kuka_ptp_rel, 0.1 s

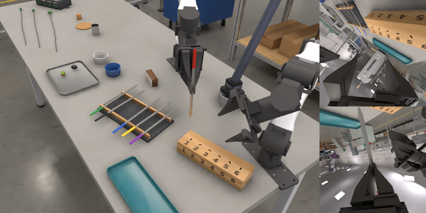R joints 63 -4 119 -12 85 1, 260 132 220, 35 91 -23, -93 37 3, 7. L joints -31 -62 141 61 42 -9, 213 248 157, 74 -43 -52, 16 86 -48, 75. Camera 627 722 718, -32 -71 -63, -92 40 1

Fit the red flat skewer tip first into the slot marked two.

R: PTP_REL {A1 1.40, A2 1.90, A3 1.08, A4 -4.30, A5 0.63, A6 -0.09}
R: GRIP(0.0)
